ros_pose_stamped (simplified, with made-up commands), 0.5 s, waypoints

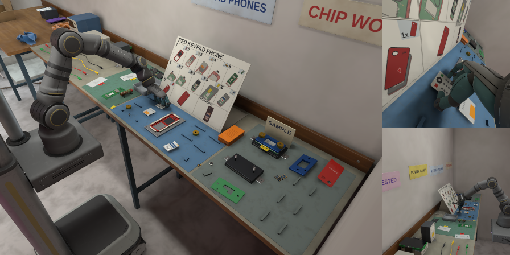R 502 -101 6, 11 1 -99, 6 -100 0, 25, tips 13 13 91, 14 64 91, 5 37 59. Base. Camera -122 -919 704, 55 55 -63, 71 -70 1
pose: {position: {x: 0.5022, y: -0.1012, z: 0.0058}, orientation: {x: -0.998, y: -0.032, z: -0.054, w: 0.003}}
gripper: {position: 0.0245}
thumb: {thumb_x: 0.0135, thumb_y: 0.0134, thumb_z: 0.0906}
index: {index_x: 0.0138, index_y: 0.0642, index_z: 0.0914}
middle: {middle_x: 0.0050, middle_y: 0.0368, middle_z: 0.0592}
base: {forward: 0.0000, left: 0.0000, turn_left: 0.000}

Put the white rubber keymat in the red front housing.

pose: {position: {x: 0.5007, y: -0.1025, z: 0.0155}, orientation: {x: -0.998, y: -0.032, z: -0.054, w: 0.004}}
gripper: {position: 0.0097}
thumb: {thumb_x: 0.0132, thumb_y: 0.0172, thumb_z: 0.0896}
index: {index_x: 0.0144, index_y: 0.0599, index_z: 0.0905}
middle: {middle_x: 0.0050, middle_y: 0.0369, middle_z: 0.0548}
